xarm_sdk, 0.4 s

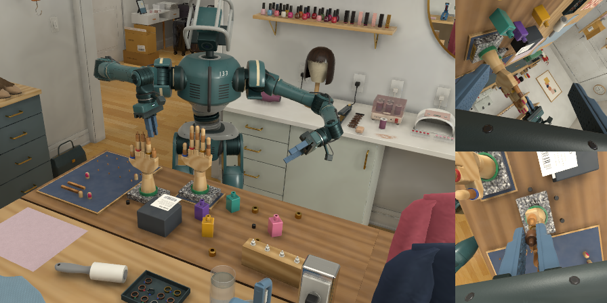R 530 -207 291, 9 14 -99, 85 -53 0, 14. L 546 305 212, 37 -85 -38, 72 0 70, 100. Base. Camera 2016 -13 960, -89 5 -45, 4 100 3
right.set_servo_cartesian([530.0, -207.5, 291.4, 179.9, -9.4, 58.1])
right.set_gripper_position(109)
left.set_servo_cartesian([545.7, 304.8, 211.5, 118.4, 37.5, 41.5])
left.set_gripper_position(771)
base.move(0.0, 0.0, 0.0)

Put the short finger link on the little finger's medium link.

right.set_servo_cartesian([529.2, -205.6, 272.3, 179.8, -10.2, 60.8])
right.set_gripper_position(1)
left.set_servo_cartesian([545.5, 304.5, 211.8, 118.4, 37.4, 41.4])
